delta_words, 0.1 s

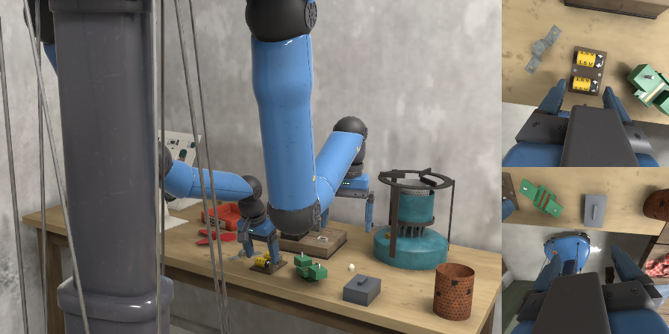R 230 457 1302, 0 100 0, 96 0 -29, 94. L 35 619 1499, 18 94 29, 84 0 -54, 72. Base. Camera 666, 0 24 97, 100 0 0

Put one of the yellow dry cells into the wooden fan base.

R right 0 L right 1 down 10 away 2
